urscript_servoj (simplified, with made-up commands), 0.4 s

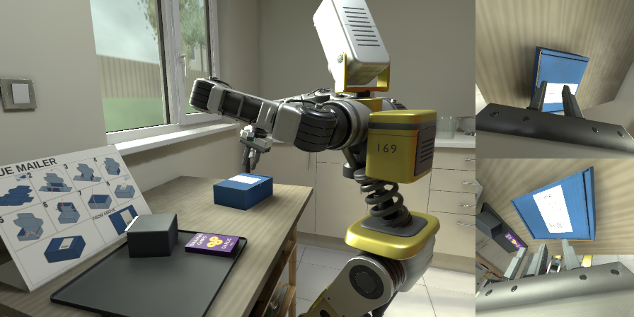R joints 103 18 -112 63 -40 78 25, 500 -37 172, -29 41 -86, 11 -88 -46, 30. L joints 108 23 -104 111 -97 81 11, 435 56 166, 33 8 -94, 92 20 34, 30. Torso joints 381. Base. Camera -329 790 403, 73 -65 -20, -67 -74 -3
right: servoj([1.8059, 0.3148, -1.9585, 1.1078, -0.6900, 1.3661, 0.4305])
right: rq_move(186)
left: servoj([1.8909, 0.3965, -1.8224, 1.9326, -1.6843, 1.4116, 0.1860])
left: rq_move(185)
set_torso([0.381])
set_base([0.000, 0.000, 0.0000])

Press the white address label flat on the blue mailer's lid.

right: servoj([1.8264, 0.3174, -1.9463, 1.0724, -0.6805, 1.4198, 0.4203])
set_base([0.000, 0.000, 0.0003])
